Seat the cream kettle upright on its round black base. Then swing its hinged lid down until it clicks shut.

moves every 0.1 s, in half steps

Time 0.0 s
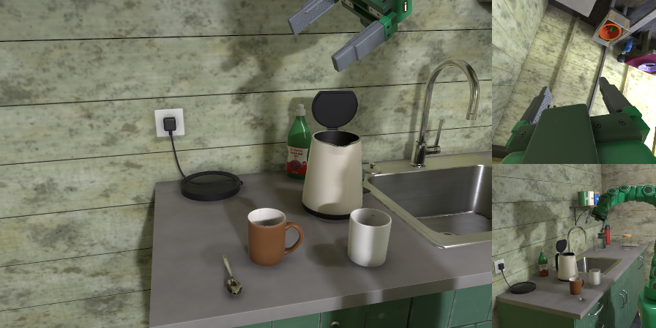C521 R524508388420558482548543423094e617465343

hold
R507504507503498499500
R517508518507496500497
R532512532515494502500
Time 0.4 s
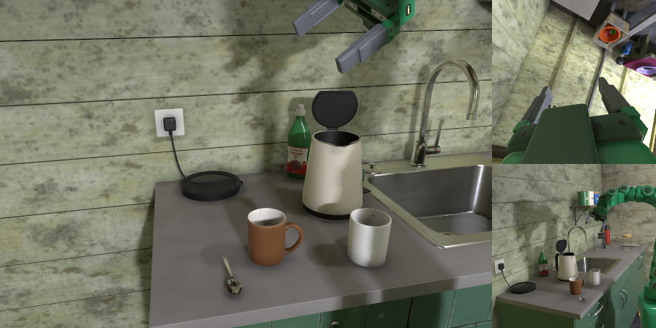C521 R526509390420558483549546426091e618465344

R547518546524490503497
R559524561529486502500
R568528569532484501497
R573530572534482502500
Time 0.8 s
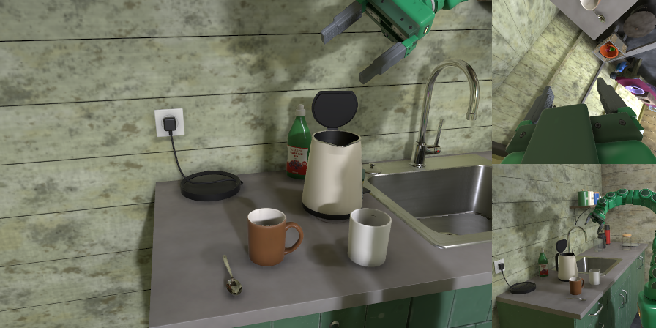C521 R540515404420559487555562444085e626470352

R573532572534482502497
R570534573535482501500
R568534576538482500497
R565536577538482500500
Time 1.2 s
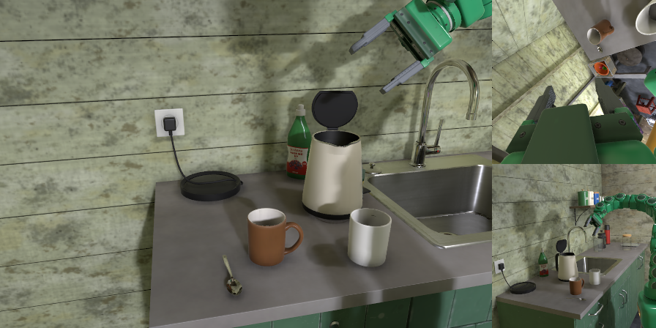C521 R555522421420560492560575472079e636479362

R560540578536480499497
R558542581537480497500
R556544580537480497496
R553544581540478497500
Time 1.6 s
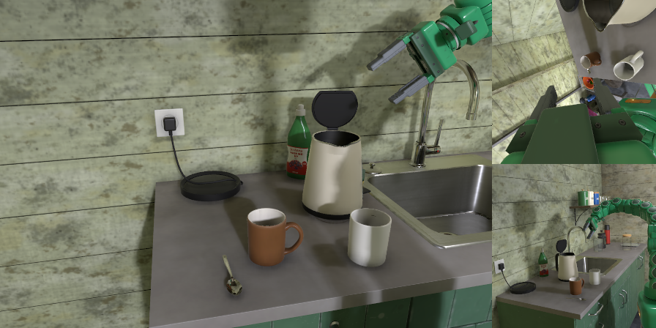C521 R568531439421562497562579503072e641487374

R547548584540476497497
R543550586538478496500
R538552586539476494497
R536554586539476494500
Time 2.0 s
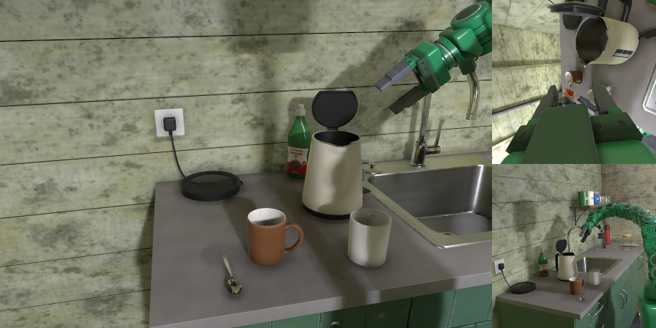C521 R577543458423564500560571537066e640495388

R529556585539476494496
R524554581538476493500
R519552578533478492500
R513548570530478493497
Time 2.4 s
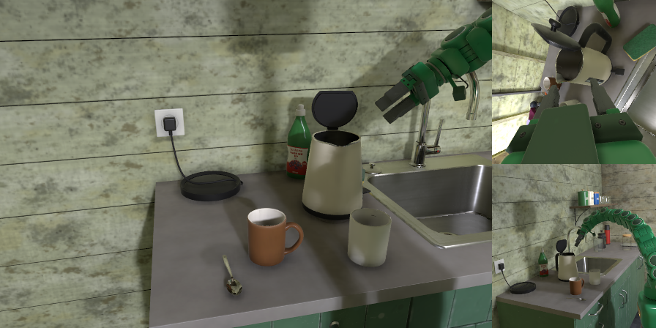C521 R583555475425566503552556564059e632503403

R508544562528480494500
R506538558528482494500
R504534554525482494497e475524551
R502540558525480494500e485520554
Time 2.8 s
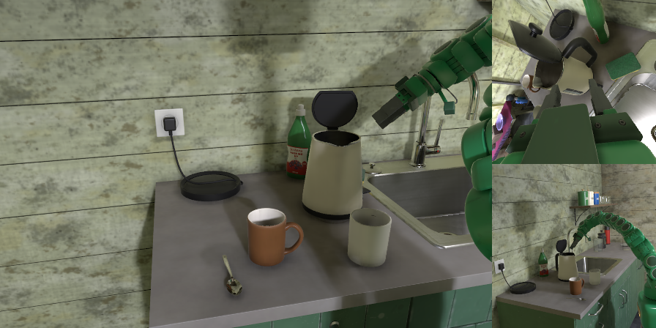C521 R584563488427568506543540581056e624510416

R501546562528480494500e489522555
R494546565530478493500e490520553
R483550565533474492500e485524554
R469552556533474492500e473528547
